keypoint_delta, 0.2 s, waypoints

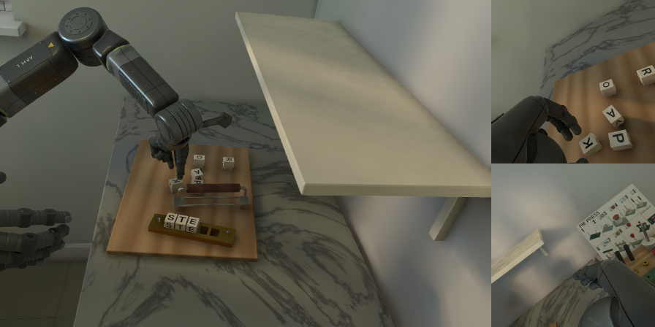R -215 343 371, 51 35 79, 84 2 -54, 96, tips 15 -12 123, 21 106 124, 4 106 125, -13 107 122, -28 104 102. L -90 595 800, 8 100 3, 39 0 -92, 30, tips 15 -25 124, 24 -70 125, 6 -70 125, -10 -40 65, -21 -39 59. Base. Camera 691, 7 57 82, 99 -13 0

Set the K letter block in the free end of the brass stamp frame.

R500500500500500501500500501 L496518518506499495495500499t500502500i500500500m500500500r500500500l500500501 B500500500
